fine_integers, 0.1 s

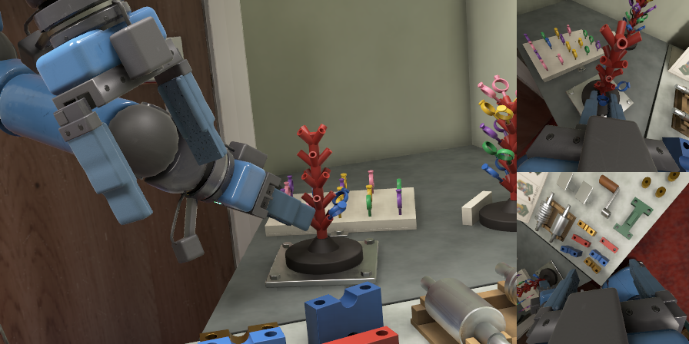R 433 -205 213, 34 1 -94, -46 -87 -18, 94. L 513 97 78, 64 51 -57, 62 -78 0, 22. Base. Camera 548 -781 350, -8 97 -24, 99 5 -11
43276,-20514,21281,-28956,7699,-5060,9400,51334,9749,7807,-24043,-8365,-12536,2168,0,0,0

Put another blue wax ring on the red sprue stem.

43284,-20505,21281,-28957,7698,-5060,9400,51358,9774,7815,-24056,-8361,-12529,2771,2,-5,-1
